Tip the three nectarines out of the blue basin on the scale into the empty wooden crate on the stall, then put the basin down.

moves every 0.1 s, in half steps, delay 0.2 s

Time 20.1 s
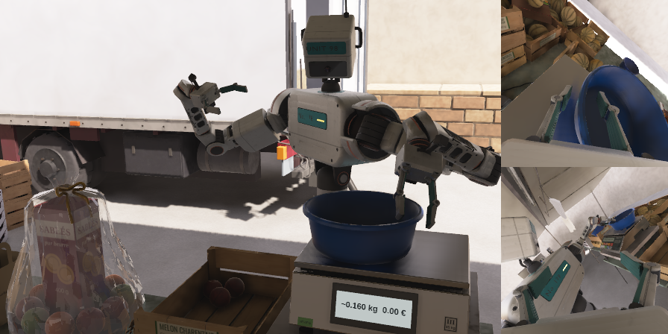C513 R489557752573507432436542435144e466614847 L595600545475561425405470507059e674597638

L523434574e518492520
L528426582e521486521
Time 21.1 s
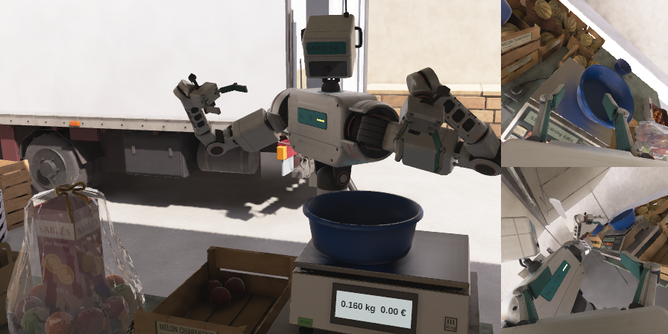C513 R489556752573507432436542435144e466614847 L605572574475561425405470507088e680589644

hold
L501496502
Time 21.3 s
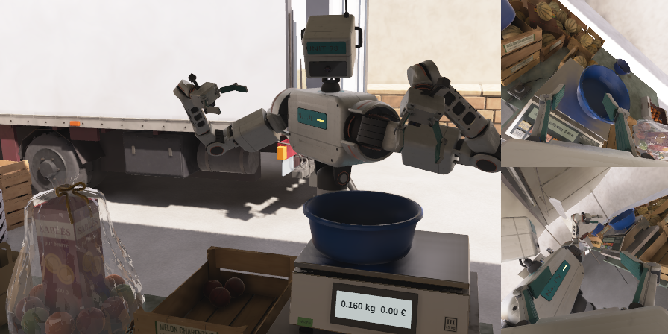C513 R489556752573507432436542435144e466614847 L606568577475561425405470507088e680587644

hold
hold
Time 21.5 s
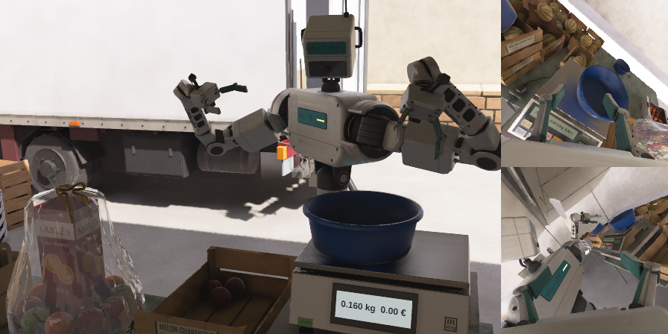C513 R489557752573507432436542435144e466614847 L606568578475561425405470507088e680587644

hold
hold
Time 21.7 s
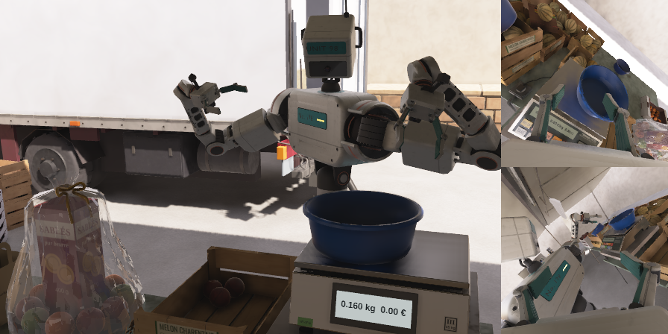C513 R489557752573507432436542435144e466614847 L606568578475561425405470507088e680587644

hold
hold
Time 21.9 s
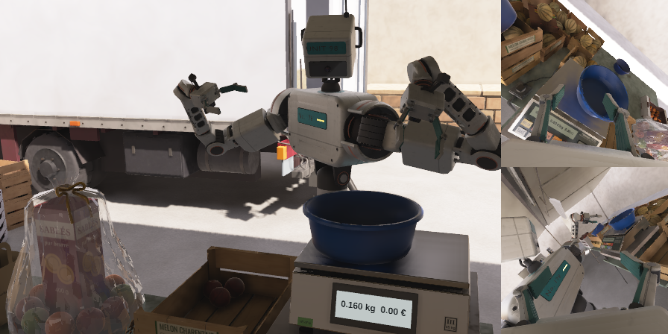C513 R489557752573507432436542435144e466614847 L606568578475561425405470507088e680587644

hold
hold
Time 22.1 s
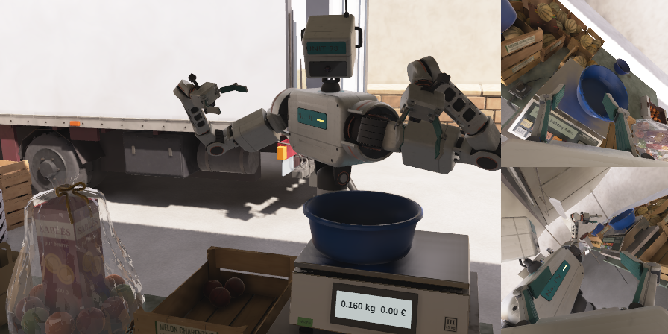C513 R489556752573507432436542435144e466614847 L606568578475561425405470507088e680587644

hold
hold
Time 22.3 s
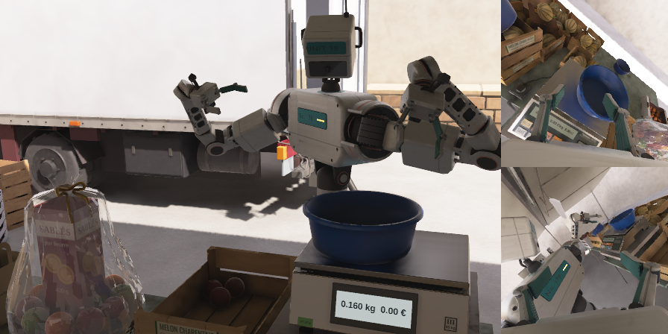C513 R489556752573507432436542435144e466614847 L606568578475561425405470507088e680587644

done
